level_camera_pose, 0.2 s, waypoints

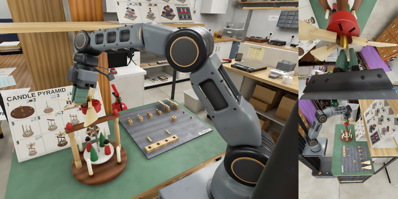R -238 279 527, -23 92 -31, 74 -4 -67, 11. Base. Camera 622, 1 47 88, 100 -2 0
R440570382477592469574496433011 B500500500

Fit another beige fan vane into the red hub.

R441571382477592469574496433000
